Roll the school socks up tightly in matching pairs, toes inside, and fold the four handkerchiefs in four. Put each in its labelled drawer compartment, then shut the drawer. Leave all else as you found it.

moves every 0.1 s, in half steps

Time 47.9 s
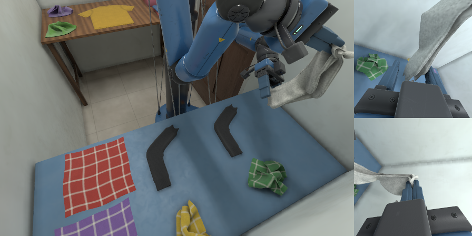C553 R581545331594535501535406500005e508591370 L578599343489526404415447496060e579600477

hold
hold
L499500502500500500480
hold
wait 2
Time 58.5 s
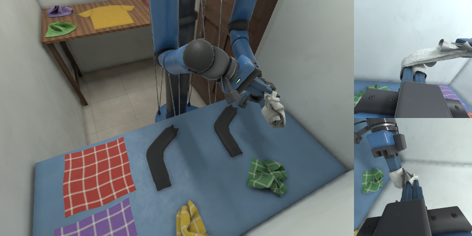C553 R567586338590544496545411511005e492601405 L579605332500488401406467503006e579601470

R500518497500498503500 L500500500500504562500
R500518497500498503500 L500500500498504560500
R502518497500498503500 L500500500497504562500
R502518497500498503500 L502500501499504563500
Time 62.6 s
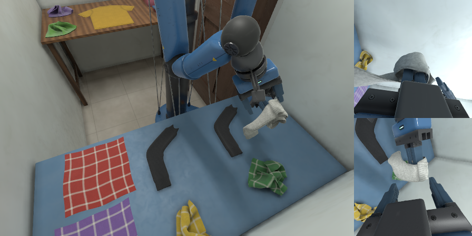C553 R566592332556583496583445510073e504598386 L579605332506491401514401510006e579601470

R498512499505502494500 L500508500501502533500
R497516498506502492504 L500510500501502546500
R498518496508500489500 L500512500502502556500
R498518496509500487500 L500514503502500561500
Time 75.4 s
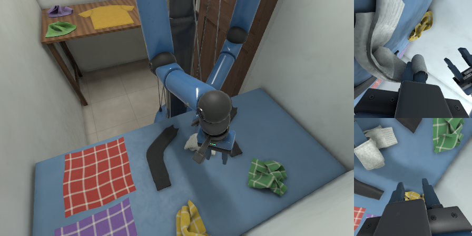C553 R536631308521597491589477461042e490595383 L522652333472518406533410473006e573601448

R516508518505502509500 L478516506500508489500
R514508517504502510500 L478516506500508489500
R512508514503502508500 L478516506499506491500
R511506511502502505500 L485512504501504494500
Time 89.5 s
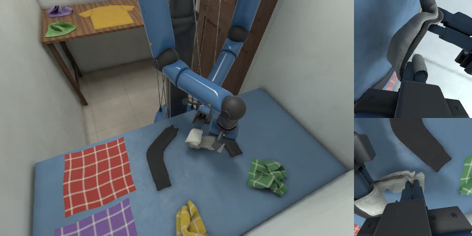C553 R546654335502600505595500468007e493597392 L522652339468518407509403478006e576601453

R519444491505498493500 L523484497488500477500
R517444492502498490500 L523484497489500476500
R513446495500498489500 L524482495489500476500
R508448497501498487500 L524484495489500476500
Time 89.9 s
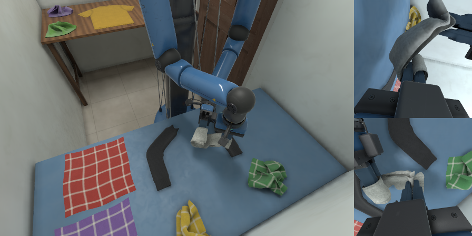C553 R550641333509599507595494469007e494596390 L527649338470515406491401487006e577601455

R504450500500498485500 L524484495489500476500
R501452503496498483500 L523484497489500476500
R498454504494498482500 L524484495489500476500
R497458503493498480500 L522484494489500476500
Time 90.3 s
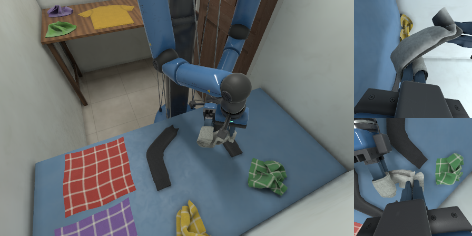C553 R550632333519598505594483471007e492597391 L532646337472512405475403495006e578601457

R494462504493498480500 L523486497489498476500
R493464506493498480500 L523486497491498475500
R491468507493498480500 L524484495491498475500
R489470506493498480500 L524484495491498476500
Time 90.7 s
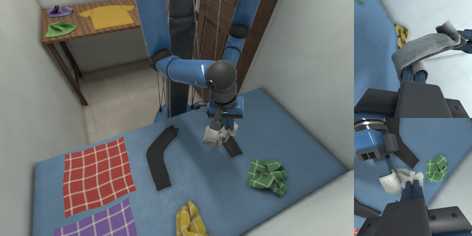C553 R549623334536593500590465474006e487599396 L537642336476510403455411503006e578600459

R489474506492498479500 L524484495489498476500
R489478506492498479500 L524484495489498474500
R490480504492496479500 L524484495491498475500
R490484504493496480500 L524484495493496475500
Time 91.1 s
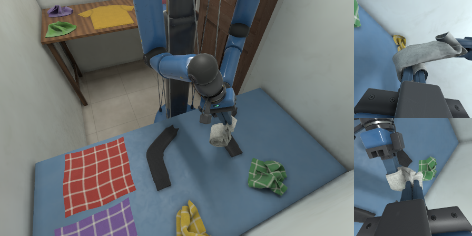C553 R546617335551586495584450479006e481600402 L543638335478506403438422509006e578600460

R489488506493498480490 L524484495491496475500
R490490504493498480500 L526484496492496473500
R492494503493496480500 L526484496492496473500
R492496503493496482500 L523486497491498475500
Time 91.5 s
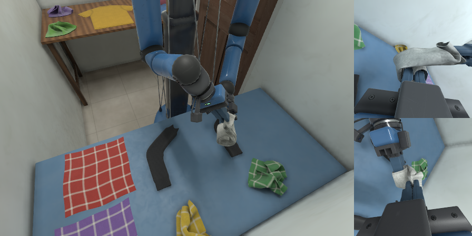C553 R544615336563577492575436483005e478601409 L548635334482504402423437511006e578600462

R493500501493496482500 L524484495492496477500
R496502500494496482500 L524484495494496478500
R497506501496496483500 L524484495495496481500
R500508500496496485500 L523486497494496482500
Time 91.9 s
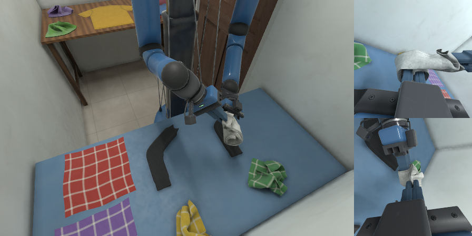C553 R543616337573568491567426489005e476601414 L553631332485502401413451512006e578600463

R500504500496498490500 L514490497
L505496498499498497500
R498500499500500500500
hold
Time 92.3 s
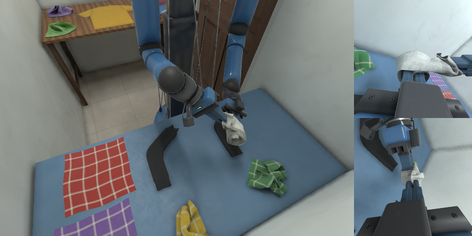C553 R543616337576564490563423491005e475601416 L555630332487501401411456511006e578600463

hold
hold
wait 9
R503504499498498495500 L511494500498498499500
R508510497496496490500 L520486498497496501500
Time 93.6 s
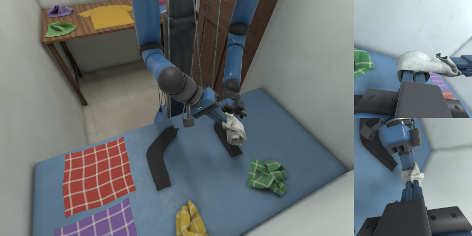C553 R543617336577563491563422491005e475601416 L556630332487500401411456511006e578600463

R510512496497494488500 L524484495499494508500
R510514496496494490500 L524484495498494514500
R513516495497496492500 L522486494500496522500
R513518495499496493500 L519488497500496526500
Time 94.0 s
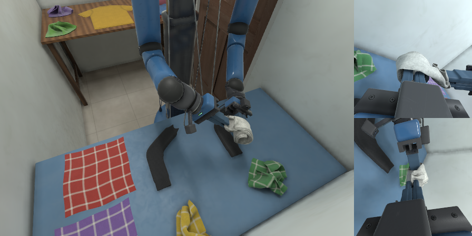C553 R546620335582556492556417496005e475601415 L561626331491499400416447508006e578600464

R512522497 L513492499501496529500
R510524498498498499500 L507494499500498530500
R506524501 L505496498501500529500
R506524501 L503496499502500527500
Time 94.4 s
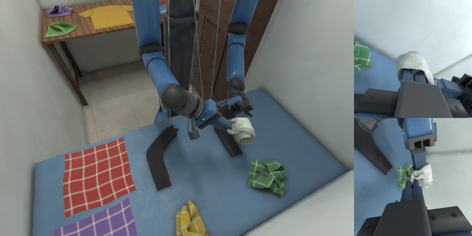C553 R549625334584554493554416497005e475601414 L562626331492499400428431506006e577600464

R506522501 L503494499500500526500
R504520502501500503500 L503494499500500522500
R502516501 L501492498499500517500
R502514501 L501492498499500513500
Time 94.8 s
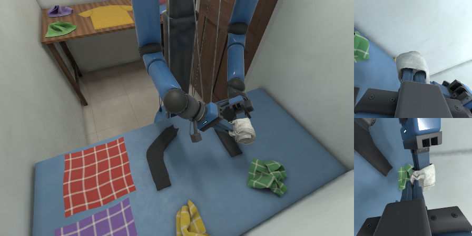C553 R551627334585553493553415497006e476601414 L562626331492499400439421505006e577600464

R499514502
R498512504
hold
R497510503 L501488498
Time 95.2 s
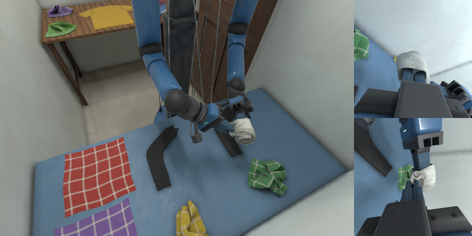C553 R552628334585553493553415497006e476601414 L563627331492499400441420505006e577600464

hold
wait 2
L501488498499500497500
L501488498497500492500
L501488498496498485500
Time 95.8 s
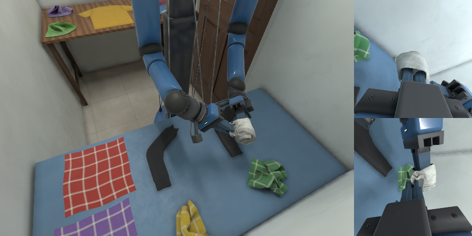C553 R552628334585553493553415497006e476601414 L563627331492500400438422505006e577600464

L500490496496498479500
L499490497496500474500
L501490498495500470500
L501492498495500470500
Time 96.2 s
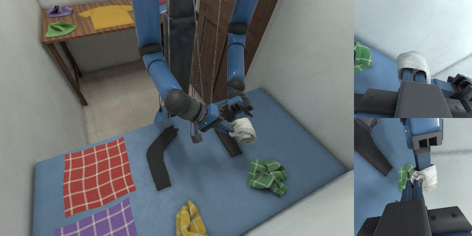C553 R552628334584553493553415497005e476601414 L563626331492499400425434506006e577600464

L501492498497500471500
L501492498498498469500
L500494500496498468500
L498496499497500471500
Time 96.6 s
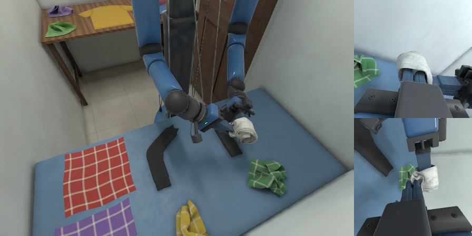C553 R552629334584554493553416497005e476601414 L563626331493499400410456507006e577600464

L500496500498500475500
L500496500497500481500
L500498500499500487500
hold
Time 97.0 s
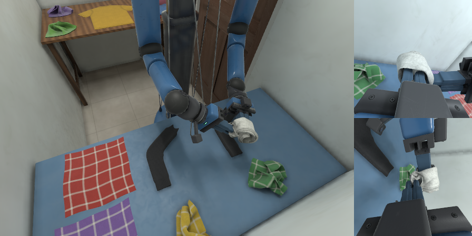C553 R551629334584554493554416497005e476601414 L563626330493498400405470507006e577600464

L500498500501500498500
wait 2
R499502502499500502508
hold
R499502502502500501510
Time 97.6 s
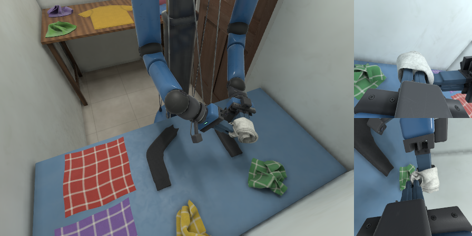C553 R551629334584554493554416497005e476601414 L563625330493499400404472507006e577600464

R497502501502500501507
hold
R500500500499500502495
hold
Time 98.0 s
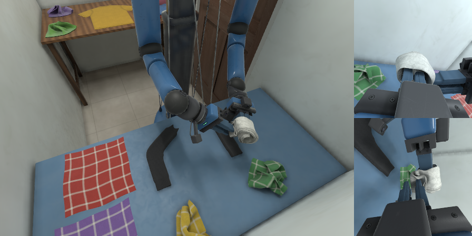C553 R551629334584554493554416496015e476601414 L563625330493499400404472507006e577600464

hold
R500500500500500500510
R500500500500500500512
hold
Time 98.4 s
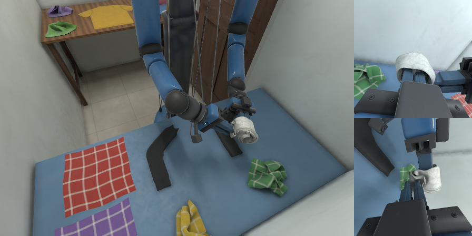C553 R551629334583555493555416497010e476601414 L563625330493499400404472507006e577600464

hold
hold
hold
R499498502500500500509
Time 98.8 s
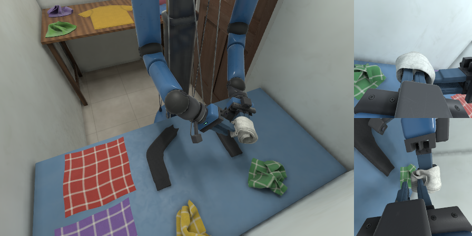C553 R551629334583555493555416497022e476601414 L563625330493499400404472507006e577600464

R497498501
R496498500500500500519
R493494501
R488492502500500500510
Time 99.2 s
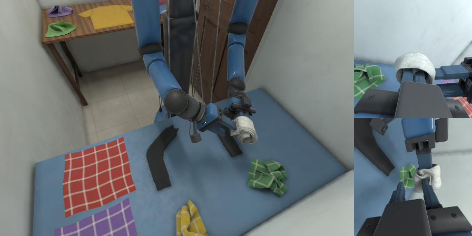C553 R550629334583555493555416497041e475601414 L563625330493499400404472507006e577600464

R487490501
R484488502500500500507
R480486502
R476486501500500500504
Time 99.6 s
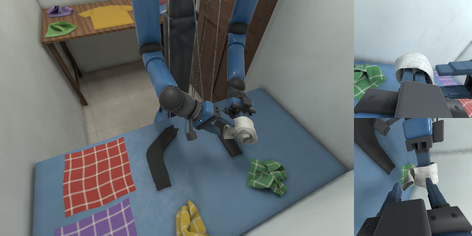C553 R546626335583555493555416497058e475601416 L563625330493499400404472507006e577600464

R478486501
R484490502
R493494501
hold
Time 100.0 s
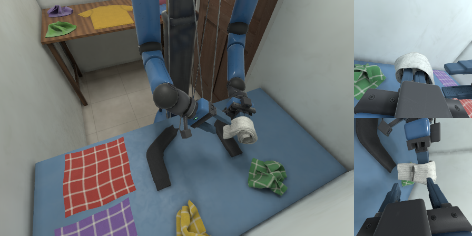C553 R543624335583555493555416497062e475601416 L563625330493499400404472507006e577600464

hold
hold
hold
hold
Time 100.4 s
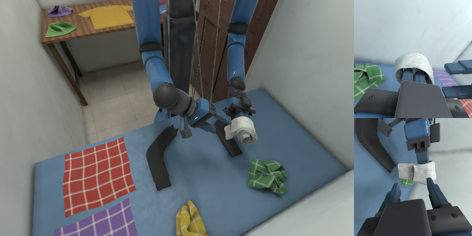C553 R543624335583555493555416497062e475601416 L563625330493499400404472507006e577600464

hold
hold
hold
hold
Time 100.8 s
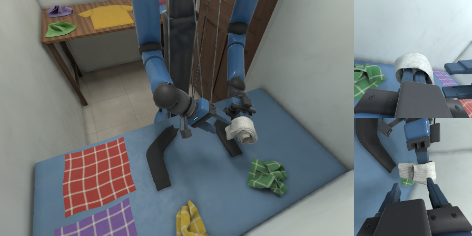C553 R543624335583555493555416497062e475601416 L563625330493499400404472507006e577600464

hold
hold
hold
R500498500 L500500500498500495500
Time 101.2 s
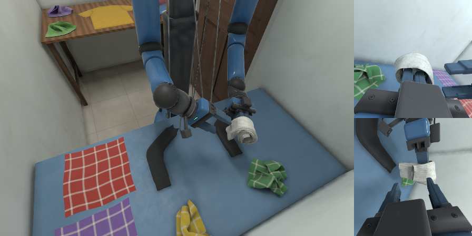C553 R543624335583555493555416497062e475601416 L563625330493499400404472507006e577600464

R501496498 L500498500498500490500
R502494496 L500496500498500484500
R502492496 L500496500498502475500
R502490494501500498500 L500496500497502466500
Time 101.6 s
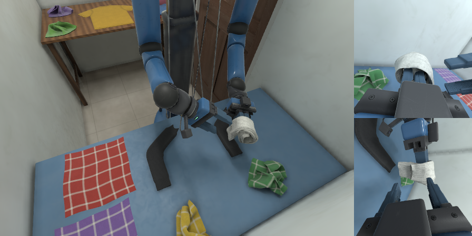C553 R543623335583555493555416497062e475601416 L562625330492498400402481508006e577600464

R502490494 L500494500496502459500
R502490494 L500494500495502450500
R502488494502502501500 L500492500494502443500
R502490496 L500492500492502438500
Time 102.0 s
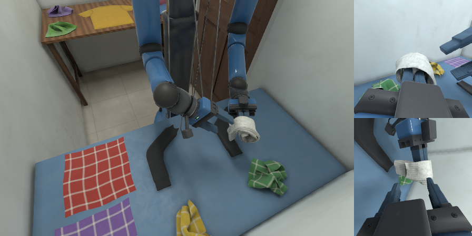C553 R544620333584554493554416495062e476601414 L562623330489497401403522510006e577600464

R502490496 L500492500491502433500
R502490496501500498500 L500492500492502431500
R502490496 L500490500491502433500
R502490496 L500490500490500433500
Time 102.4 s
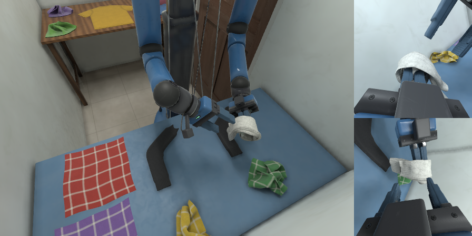C553 R544619332584554493554416495062e476601413 L562622330486497401423563509006e577600464

R502490494502502501500 L500490500490500433500
R502490494 L500490500491502433500
R502488496500500500503 L500492500491502433500
R503490497501500498500 L500492500490500433500
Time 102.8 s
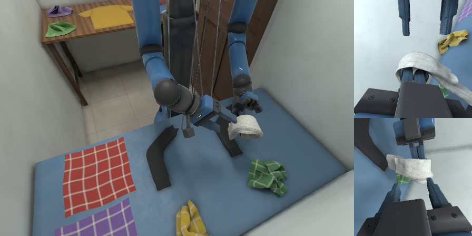C553 R545616331584554493554416494062e476601411 L562620330483497401471596502006e577600465

R503490497 L500490500490500433500
R502490496 L500490500490502433500
R502490496500502500500 L500492500490502433500
R502492496502502501500 L500492500490500433500
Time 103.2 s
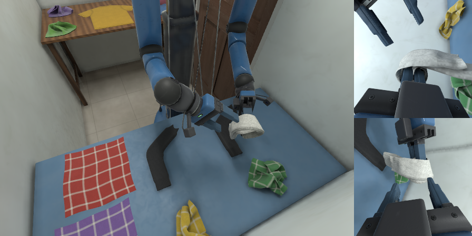C553 R545614330584554493553416493065e477601410 L562618330481497402517598494006e576600465

R503490497 L500490500490500433500
R503490497 L500490500490502433500
R502490496501500498500 L500492500489502434500
R502490496501502498500 L500492500487500434500
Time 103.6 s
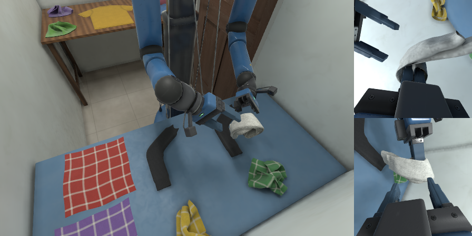C553 R546612330584554493553416492065e477601409 L562616330479499402564575486006e576600466

R503490497 L500492500488500432500
R503490497 L500492500490502433500
R503490497502500501500 L501490498490502433500
R503490497 L501490498490500433500
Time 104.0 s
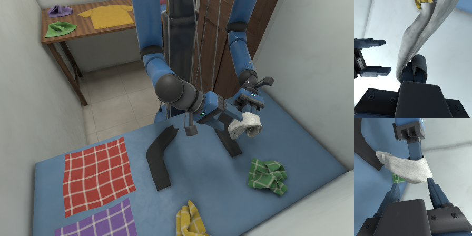C553 R546610329584554492553416491065e477601408 L562614330478501402595525479006e576600466

R503490497 L500492500488500432500
R503490497501502498500 L499492502488502432500
R503490497 L500492500490502433500
R503492499 L500492500490502433500
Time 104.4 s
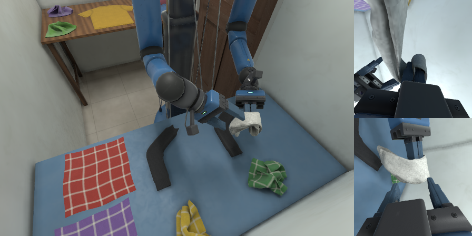C553 R547608328584553492552415490065e478601406 L562613330479503402593472479006e576600466

R502492496 L500490500489502434500
R502490496503500499500 L500490500487502434500
R503490497 L500492500488500432500
R503492499 L500492500490500433500
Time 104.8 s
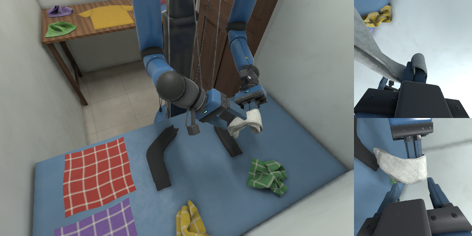C553 R548606327585553492552415489065e478600405 L562611330479504402571432482006e576600467

R503490499500502500500 L500490500490502433500
R503490499 L500490500490502433500
R503490497 L500492500490502433500
R503490497 L501492498490502433500
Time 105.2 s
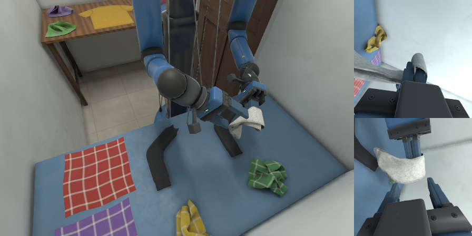C553 R548604327585553492552415488065e478600404 L562609330481506402526404489006e576600467

R503492497502500501503 L501492498490502433500
R504492500 L500490500490502433500
R504490500 L500492500489502434500
R504490500 L500492500490502437500
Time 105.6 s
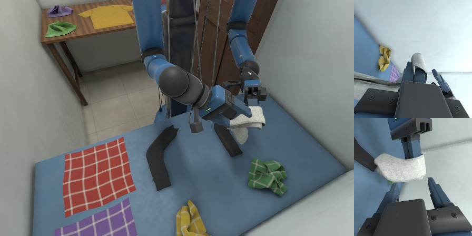C553 R549602327584553492552416487068e479600403 L563607329483506402468405499006e577600467

R506492501 L500492500491500440500
R506492501 L502492501492500447500
R507492499 L502494501493500456500
R507492499 L500496500494500463500
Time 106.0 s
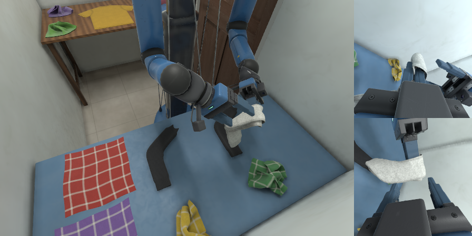C553 R551600326584553492552416487068e479600401 L563606329485506401432427505006e577600467

R506492501501500498503 L500496500497502472500
R504494502 L500496500499502482500
R502496501 L500496500498500488500
hold
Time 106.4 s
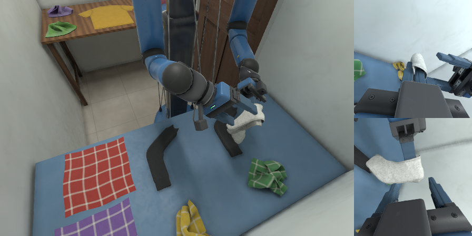C553 R552599327585553492551415487071e480600401 L563605329486506401421439507006e577600467

R500498500
L500500500
hold
hold
